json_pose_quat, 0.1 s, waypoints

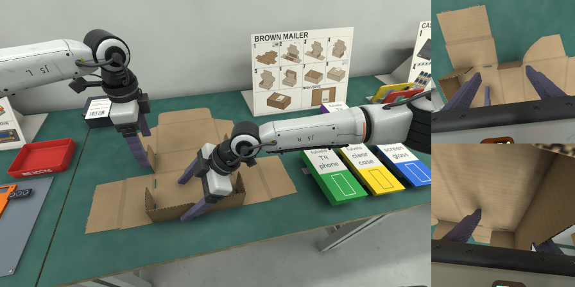R 406 41 18, -2 58 -81, -100 -6 -2, 100. L 526 137 112, -1 0 -100, 100 6 -1, 104. Base. Camera 147 -11 518, 67 -9 -74, -13 -99 0
{"right": {"position": [0.406, 0.041, 0.018], "rotation": [0.216, -0.697, 0.649, 0.214], "gripper": 0.100}, "left": {"position": [0.526, 0.137, 0.112], "rotation": [0.006, -0.685, -0.728, 0.003], "gripper": 0.104}, "base": [0.000, 0.000, 0.000]}

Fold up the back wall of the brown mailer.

{"right": {"position": [0.407, 0.040, 0.012], "rotation": [0.204, -0.696, 0.652, 0.221]}, "left": {"position": [0.541, 0.138, 0.076], "rotation": [0.003, -0.687, -0.727, 0.000]}}
